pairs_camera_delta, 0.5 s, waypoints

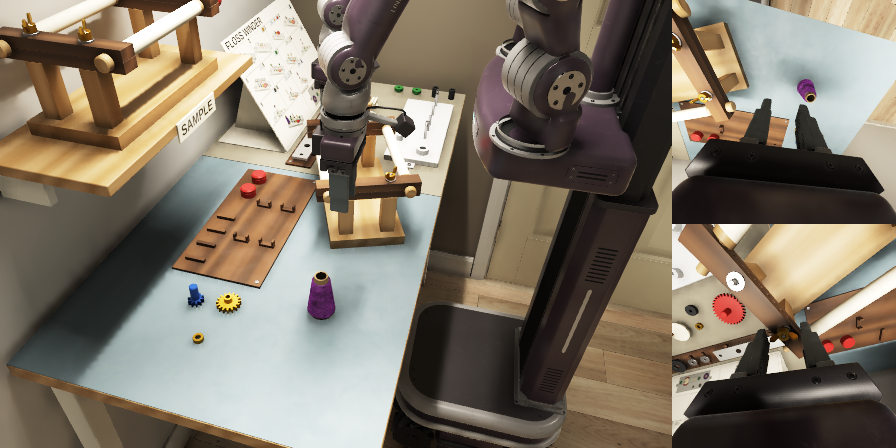R -7 -244 1178, -3 78 63, -38 57 -73, 45. L 11 -45 855, -1 78 62, -26 60 -76, 36. Base. Camera 700, 1 -78 -63

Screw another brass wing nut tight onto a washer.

R: position x=+1 y=-1 z=+0 rotation rx=+0.9 ry=-40.4 rz=-32.5 grip=-37 | L: position x=+0 y=+0 z=+0 rotation rx=-0.1 ry=+0.0 rz=+0.0 | base forward=+0 left=+0 turn_left=+0.0
